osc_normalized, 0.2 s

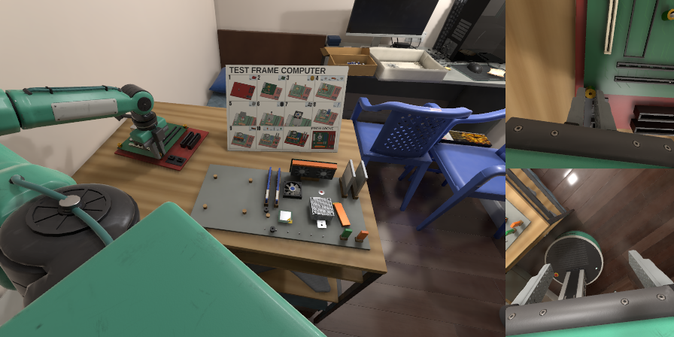R 442 -235 283, 0 0 -100, 0 -100 0, 110. L 337 669 45, 0 0 -100, 97 26 0, 14. Base. Head 40 47. Camera 114 52 577, 52 44 -73, 64 -77 0

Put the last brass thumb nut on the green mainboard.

[0.000, 0.000, 0.000, 0.000, 0.000, 0.000, -1.00, -0.012, -0.001, 0.000, 0.002, -0.003, -0.615, 0.83, 0.000, 0.000, 0.000, 0.000, 0.000]
